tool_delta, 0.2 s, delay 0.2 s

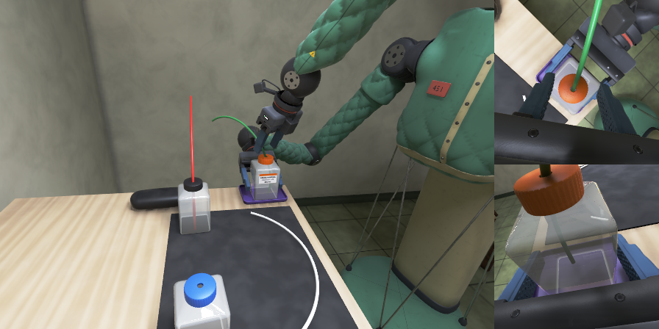R 67 383 665, 20 34 -92, -98 0 -21, 86. L 65 263 672, -27 92 30, 74 0 68, 54. Camera 420, 2 43 90, 100 -5 0

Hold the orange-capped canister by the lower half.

R499499499500500500524 L489500432500500500526
